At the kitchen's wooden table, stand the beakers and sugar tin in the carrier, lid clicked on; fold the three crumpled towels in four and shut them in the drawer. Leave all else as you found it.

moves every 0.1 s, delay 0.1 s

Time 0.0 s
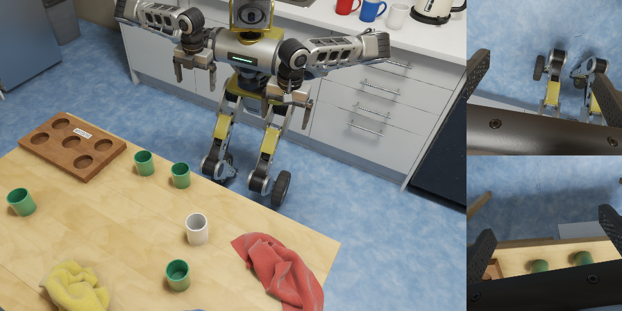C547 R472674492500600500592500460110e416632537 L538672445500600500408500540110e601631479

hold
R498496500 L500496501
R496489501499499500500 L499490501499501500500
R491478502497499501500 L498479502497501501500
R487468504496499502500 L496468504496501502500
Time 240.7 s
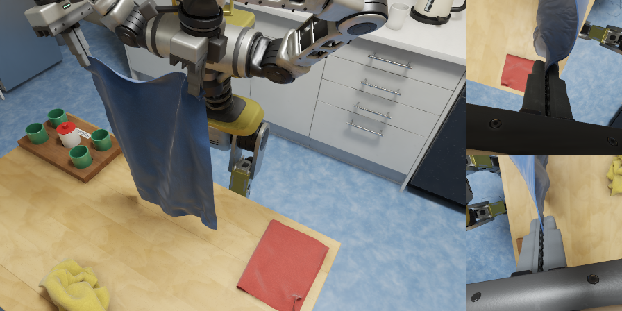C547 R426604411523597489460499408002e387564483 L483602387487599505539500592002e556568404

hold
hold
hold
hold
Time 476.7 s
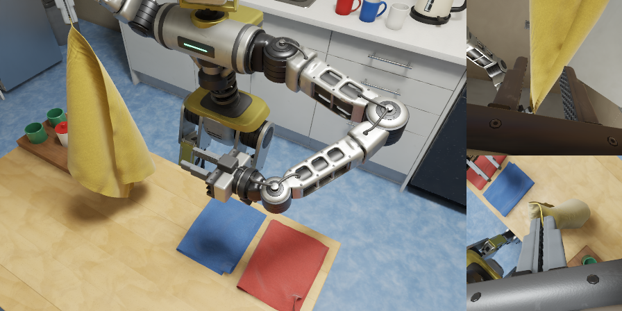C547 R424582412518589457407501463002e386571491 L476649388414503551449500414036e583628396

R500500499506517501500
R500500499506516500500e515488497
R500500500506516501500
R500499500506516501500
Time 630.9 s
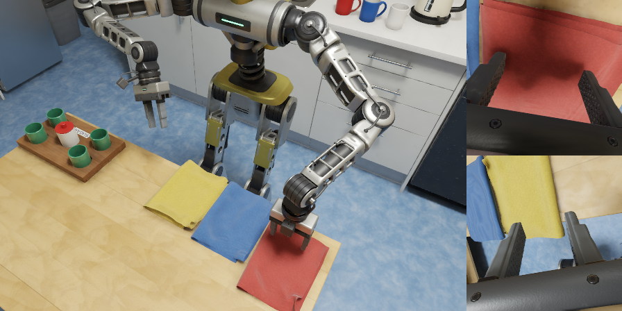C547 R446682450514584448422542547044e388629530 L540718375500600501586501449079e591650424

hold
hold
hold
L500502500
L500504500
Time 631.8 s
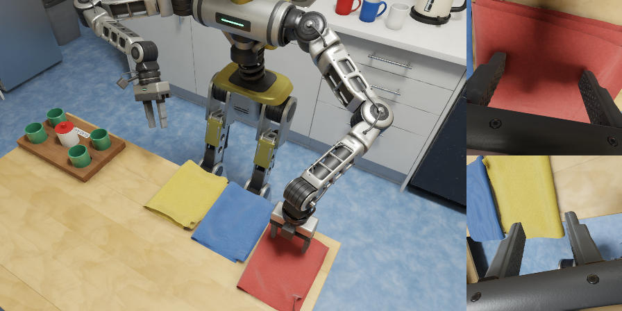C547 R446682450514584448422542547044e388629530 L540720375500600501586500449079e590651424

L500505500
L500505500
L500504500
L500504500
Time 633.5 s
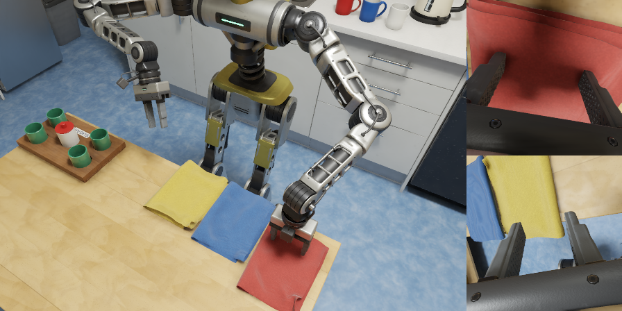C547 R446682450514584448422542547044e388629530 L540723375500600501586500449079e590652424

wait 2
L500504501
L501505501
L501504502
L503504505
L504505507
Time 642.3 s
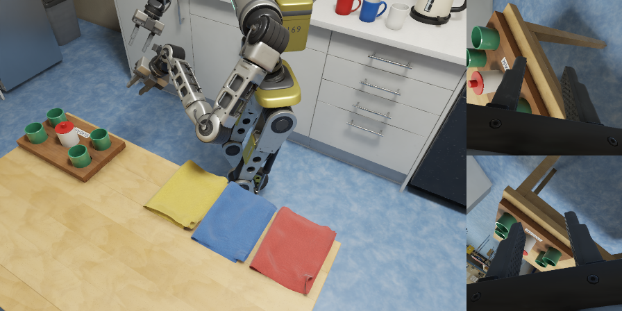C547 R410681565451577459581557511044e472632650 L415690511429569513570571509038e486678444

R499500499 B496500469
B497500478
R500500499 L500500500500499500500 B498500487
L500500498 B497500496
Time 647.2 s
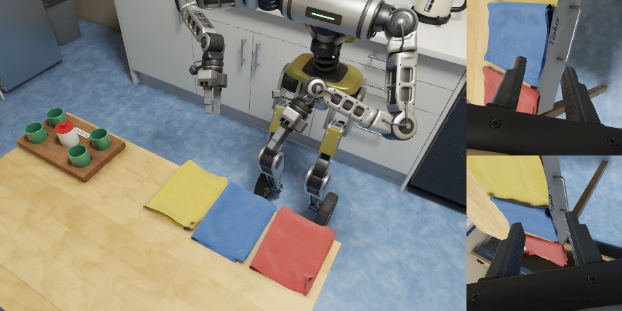C547 R486688471500577436544557569044e460639573 L531696441445569453537571560038e628684454

R500521500e500521500 L500521500e500521500
R500518500e500520500 L500518500e499520499
R500512500e500516500 L500512500e498517498
L500504500
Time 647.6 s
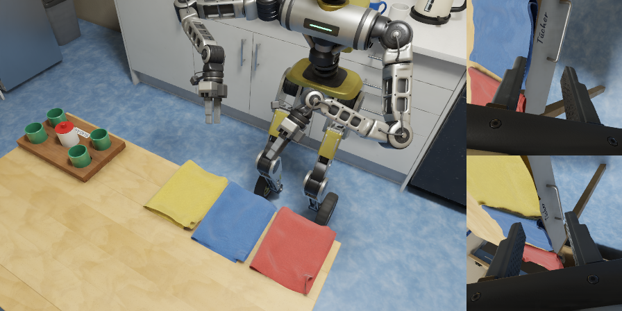C547 R486698471500577436544557569044e460650573 L531707441445569453537571560038e628695454

R500500500
hold
hold
hold
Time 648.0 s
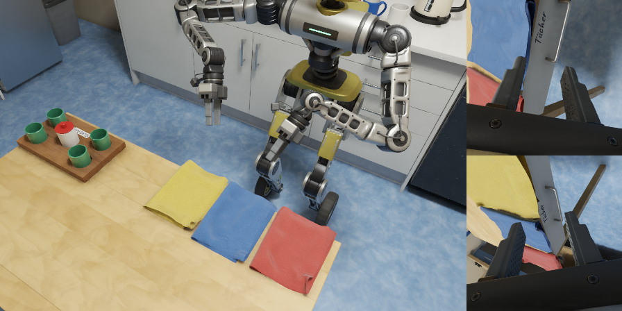C547 R486698471500577436544557569044e460650573 L531707441445569453537571560038e628695453

L499504500499500500488
L497509499
L496513499498499501500
L495516499496499502500
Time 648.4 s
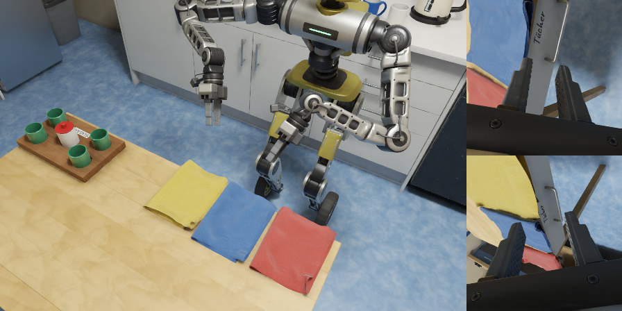C547 R486698471500577436544557569044e460650573 L531709441445568452537571560026e628696454

L494520499495499502500
L493523498494498502500
L492524497494498502500
L491525497494498502500
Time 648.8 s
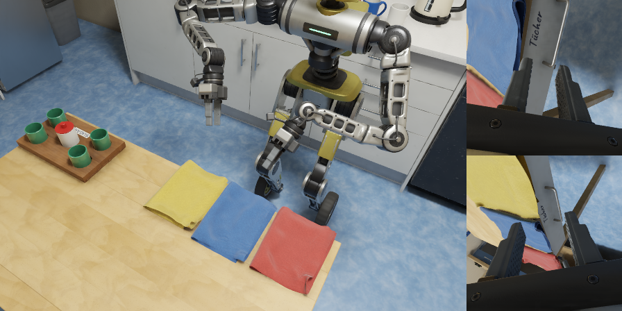C547 R486699471500577436544557569044e460650573 L528717440444563446534576555026e628699458

L491525496494499502500
L490524494494499502500
L489523492495499502500
L489522489496499502500
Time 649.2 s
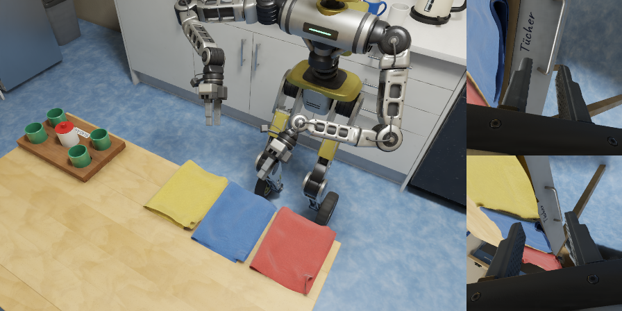C547 R486698471500577436544557569044e459650573 L524728438443556440530582549026e626702462

L488521487496499502500
L487521486496499502500
L487520486496499502500
L487518485496499502500
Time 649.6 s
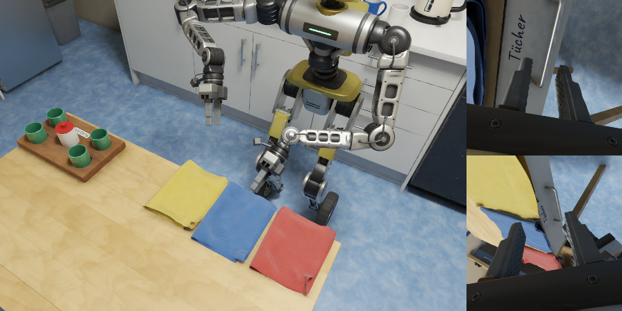C547 R486698471500577436544557569044e459650573 L518738432443551435527586544026e621704465

L486516485497499501500
L487515485
L488513486
L490510487
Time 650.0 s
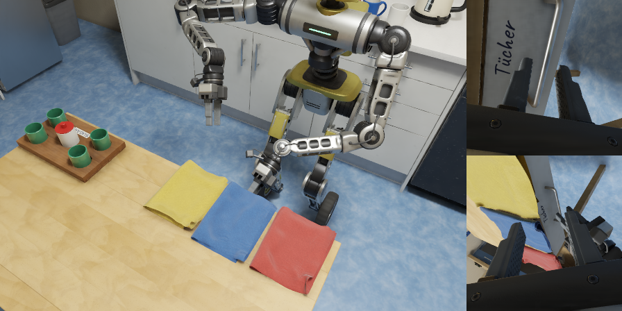C547 R486699471500577436544557569044e459650573 L512745426443547433524588540026e614704467

L492506490
L495505493500500500500
L497502496
hold
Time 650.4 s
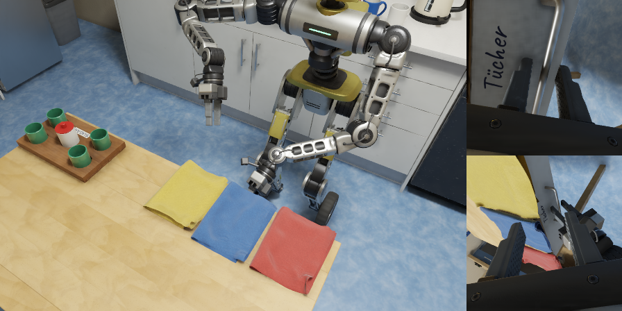C547 R486699471500577436544557569044e459650573 L508749421443547433524588540026e608702467

hold
hold
L500500500500500500473
hold
hold
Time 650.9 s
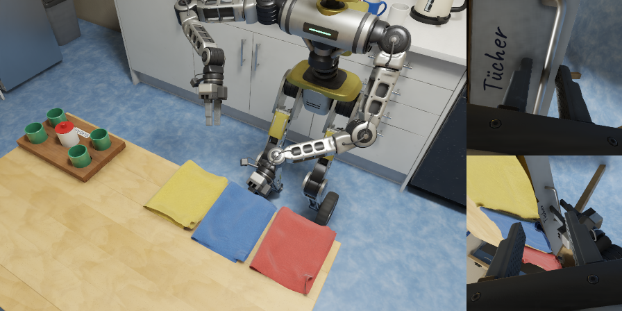C547 R486699471500577436544557569044e460650573 L508749421443547433524588540008e608702467

L500500500
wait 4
L501500501
L502500503
L503500505
L504500507
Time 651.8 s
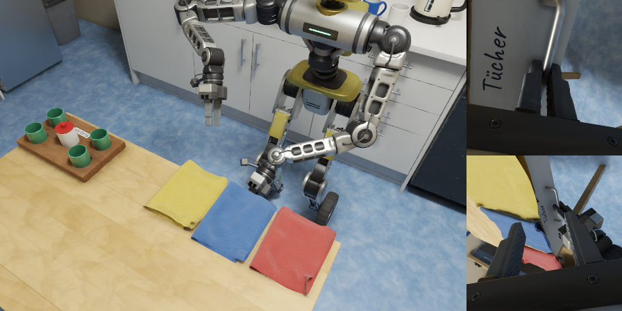C547 R486699471500577436544557569044e459650573 L508749422443547433524588540007e608703467

L504500507
L504500506
L504500506
L504500507
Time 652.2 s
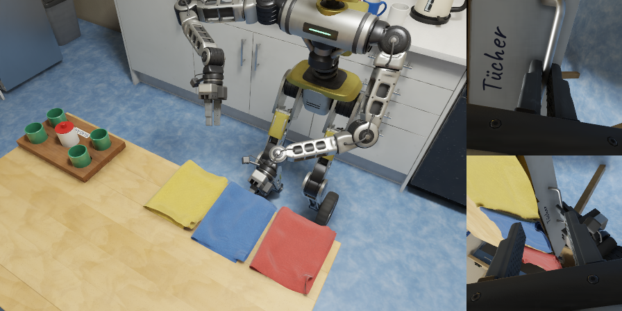C547 R486699471500577436544557569044e459650573 L510749424443547433524588540007e610704468

L504500507
L504500506
L504500506
L504500507
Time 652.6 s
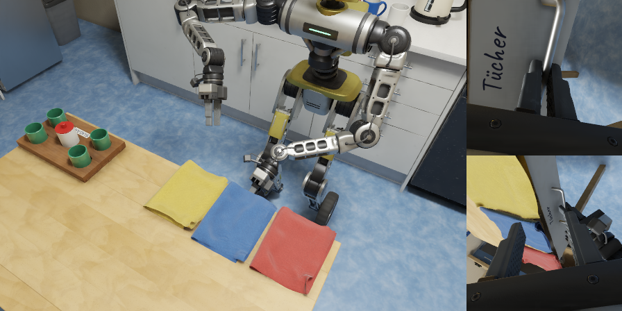C547 R486699471500577436544557569044e460650573 L511749426443547433524588540007e612704469

L503500506
hold
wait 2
L503500505
L505500508501500499500e505500499
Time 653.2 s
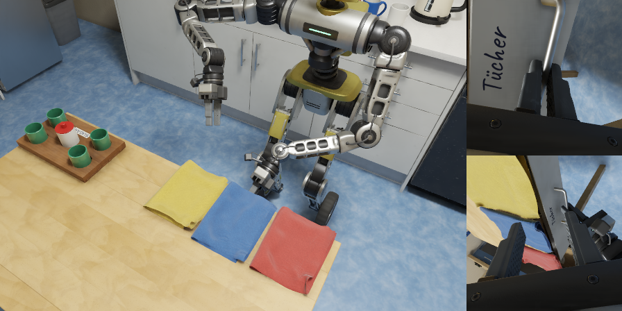C547 R486699471500577436544557569044e460650573 L512749427443547433524588540007e613705469

L507500512e507501499
L508500515502500498500
L510500518504500497500
L511500520504500497500
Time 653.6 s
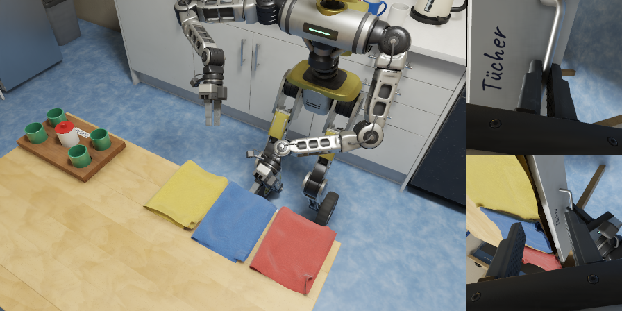C547 R486699471500577436544557569044e460650573 L514749431443548433525587542007e616705469

L512500521504500497500
L512500521504500497500
L512500521504500497500
L512499521504500497500
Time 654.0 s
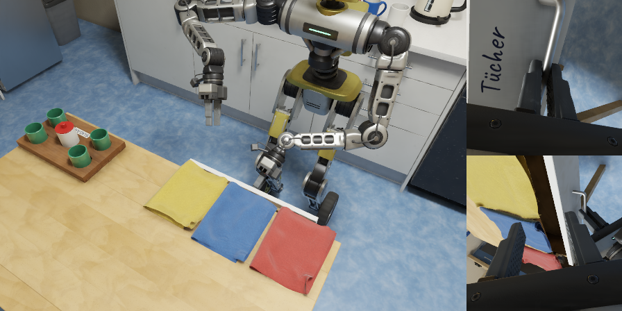C547 R486699471500577436544557569044e460650573 L519749440445554436528584547007e620707471

L513500521505501497500
L512500521505501497500
L513500521506500496500
L513500521506500496500
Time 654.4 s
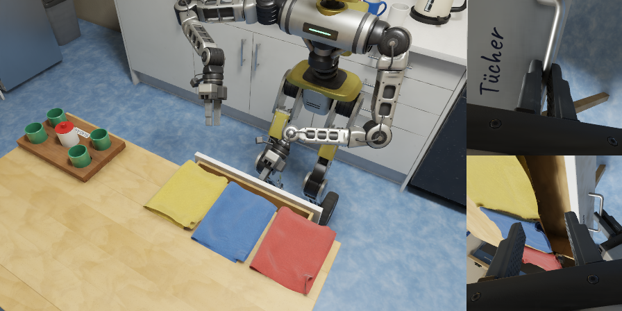C547 R486699471500577436544557569044e459650573 L525749450448562441532578553007e626709474

L512500520506500496500
L512500520506500496500
L511500518506500496500
L510500516505500496500e503500500
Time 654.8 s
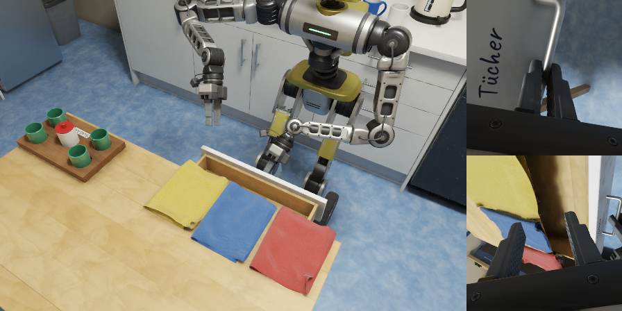C547 R486699471500577436544557569044e460650573 L530750457451569446536572559007e628709475

L508500512503500497500
L506499508502500498500
L504499504
L502499501
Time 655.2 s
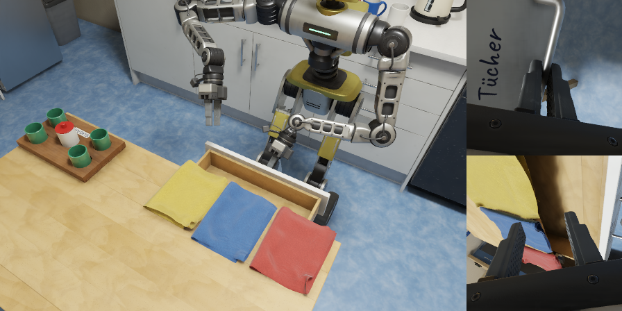C547 R486699471500577436544557569044e460650573 L533750463453573450538568563007e629709476

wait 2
L502499501
L502499502500500499500
L503499503501500498500
L504500505502500498500
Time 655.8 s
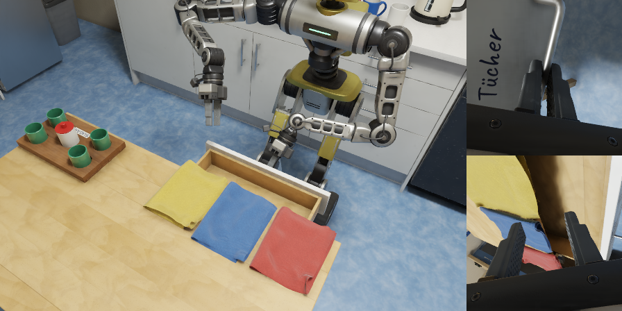C547 R486699471500577436544557569044e460650573 L533750463453574451538567564007e630710476

L504500506
L505500506501500498500
L504500506502500498500
L504500505502500498500
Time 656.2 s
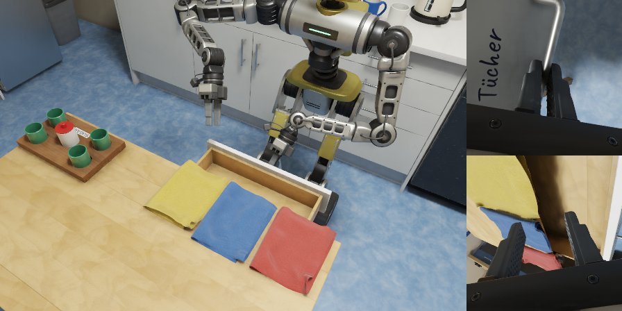C547 R486699471500577436544557569044e460650573 L534750465454575452539565565007e630710477

L504500505502500498500
L505500505502500498500
L505500506502500498500
L505500505
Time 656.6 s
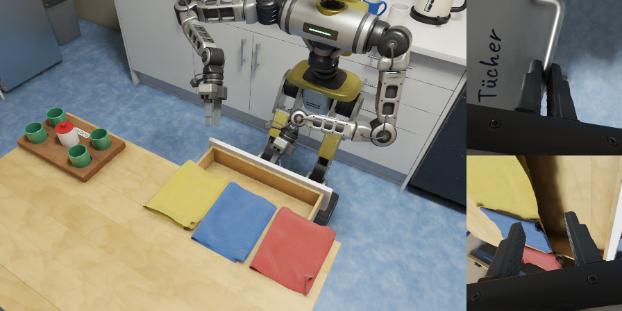C547 R486699471500577436544557569044e460650573 L536750468456577454540563567007e631710477

L504500505501500498500
L505500505502500498500
L505500506502500498500
L505500505502500498500
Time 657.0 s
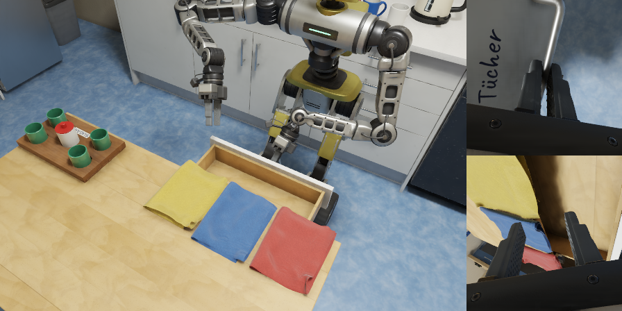C547 R486699471500577436544557569044e460650573 L537750470457579456541560568007e631710478

L505500505502500498500
L505500505502500498500
L505500505502500498500
L505500505502500498500
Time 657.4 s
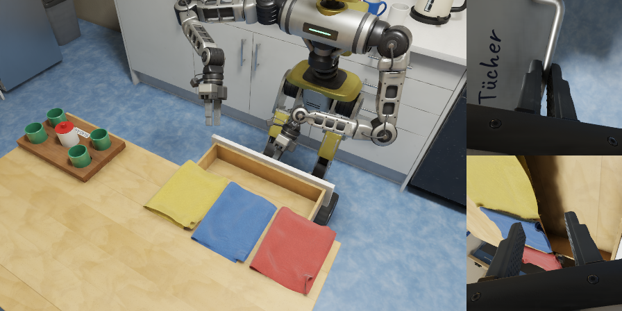C547 R486699471500577436544557569044e460650573 L539750472458581459542557570007e632711479

L505500505
L505500505501500498500
L505500505502500498500
L505500505502500498500
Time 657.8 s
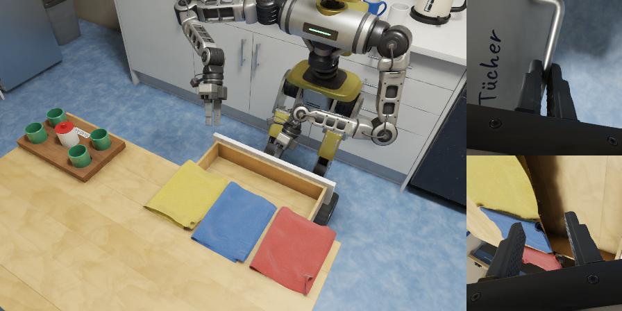C547 R486699471500577436544557569044e460650573 L540750475459582461543555571007e632711480

L505500505502500498500
L505500505502500498500
L505500505502500498500
L505500505502500498500
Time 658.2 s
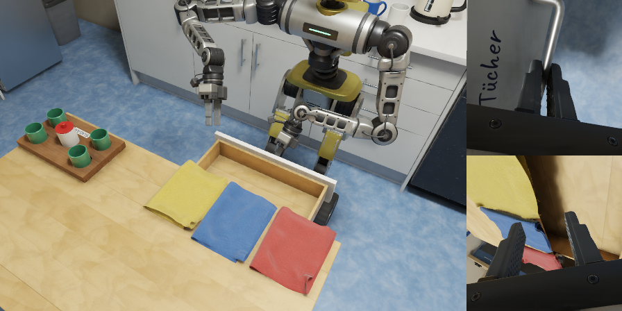C547 R486699471500577436544557569044e460650573 L541750477460584463544553573007e633711480

L505500505502500498500
L505500505502500498500
L505500505
L506500505501500498500
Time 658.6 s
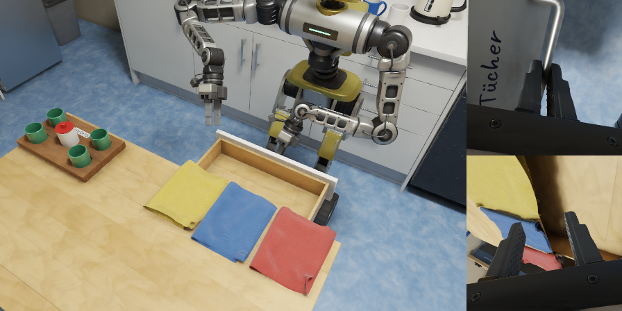C547 R486699471500577436544557569044e460650573 L543750479462586465545550574007e633711481

L506500506502500497500
L506500505502500497500
L505500505502500498500
L505500505501500498500
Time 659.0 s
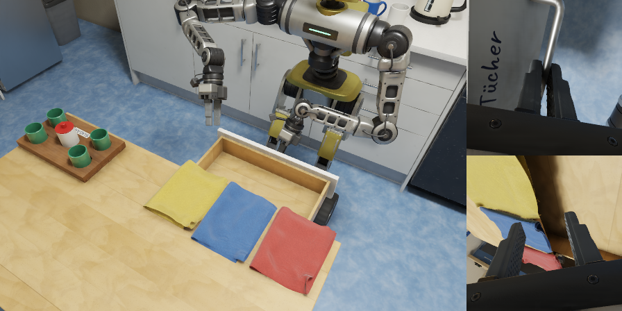C547 R486699471500577436544557569044e460650573 L544750482463587467546547575007e634711482

L505500505502500498500
L505500505
L505500505502500498500
L506500505
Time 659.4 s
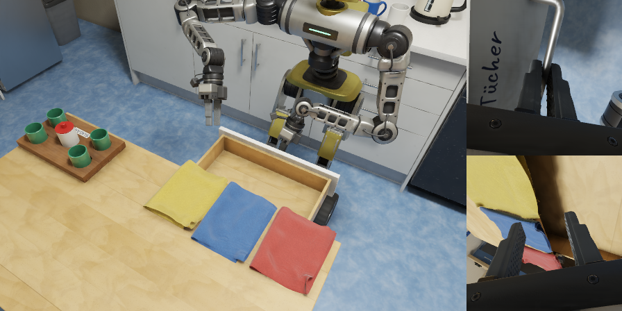C547 R486699471500577436544557569044e460650573 L545750483464588469546545576007e634712483

L505501505502500498500
L505501505502500497500
L506501505
L506501505502501498500
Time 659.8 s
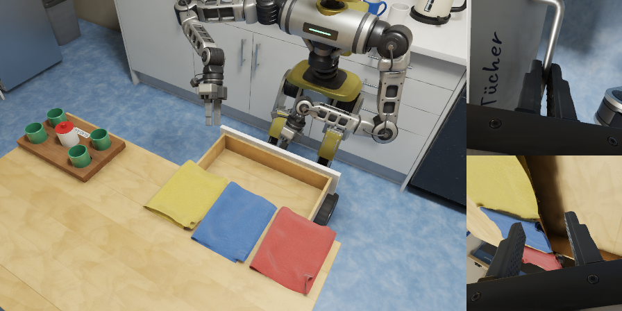C547 R486699471500577436544557569044e460650573 L547750486466590472547542578007e635712484

L506501505502501498500
L505501505502500498500
L506501506502500497500
L507501508
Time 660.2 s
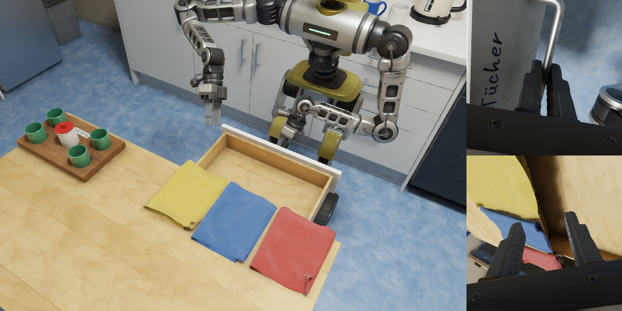C547 R485699471500577436544557569044e459650573 L547750487467591474547540578007e635712484

L500500500500500500500
hold
hold
hold
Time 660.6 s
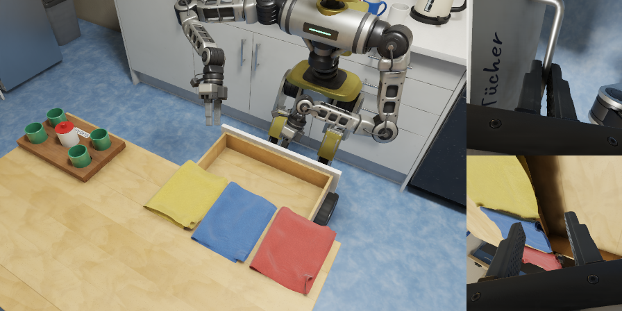C547 R486699471500577436544557569044e460650573 L547750487467591474547540579007e635712484

hold
hold
R500500500500500500511 L501500500500500500517
hold
L500500500
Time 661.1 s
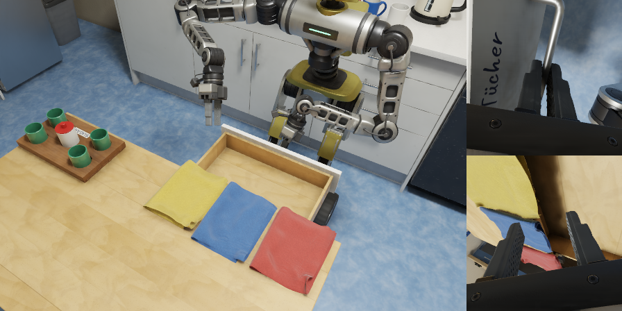C547 R486699471500577436544557569055e460650573 L548750487467591474547540579024e635712484

hold
L500499500
R500501500 L501495501
R499502499499500501500 L503491503
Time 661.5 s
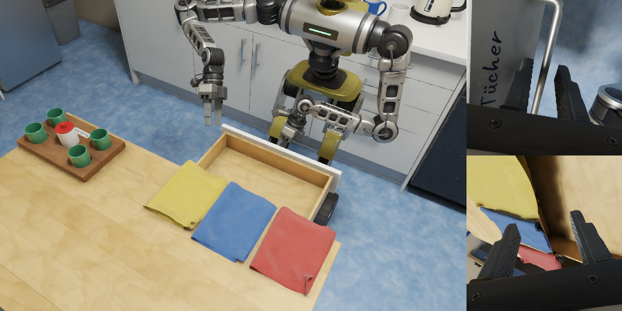C547 R486699471500577436544557569055e460650573 L548750488467591474547540579024e635712484

R497503498498500501500 L504487504
R496504497497500501500 L504482505
R495506496496500502500 L502476505
R494508496496500503500 L499471505501501500500
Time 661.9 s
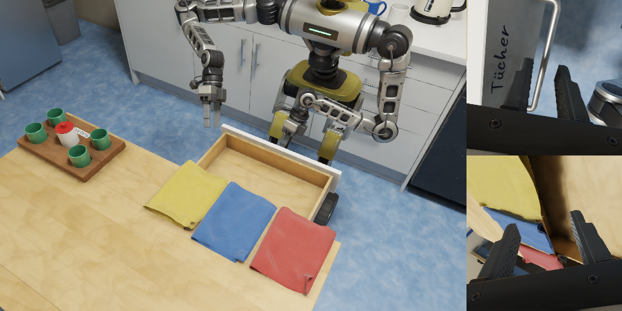C547 R484701470498574433542561567055e460651574 L550741490467591474547540579024e634712484

R493508495495500503500 L497468504502501501500
R493509494495500503500 L494468502501501501530
R493509494495500503500 L490470498500501501500
R494509495494500503500 L485474493498501503500
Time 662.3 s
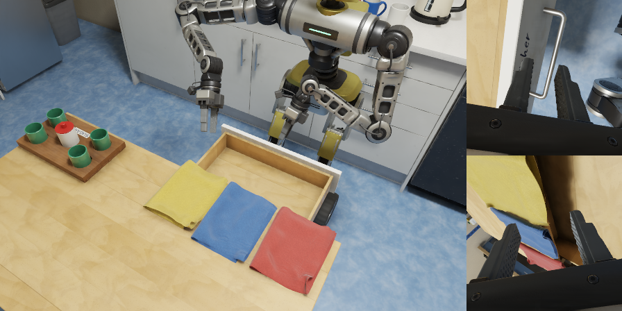C547 R481704468495570429539567563055e460653574 L548729491465591476548539578039e629712484

R494508495494500503500 L480480486493501506500
R493508494494500504500 L477485481490501508500
R493509494495499504500 L474489478489502509500
R493509495495499503500e503511502 L473490476489502510500
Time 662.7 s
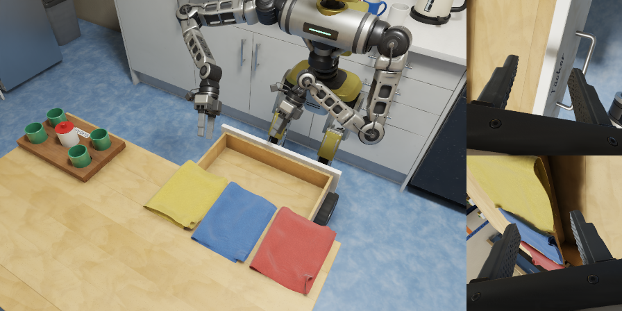C547 R478708465492562422535575557055e461657575 L537720483455582466544554571054e621711479

R493508495494500503500e504514503 L473490476489502510500
R494509495494500503500e504514502 L473491476490502509500
R493509494495500503500e505516502 L473493475490502509500
R494508493495500503500e507520503 L473495474490502509500
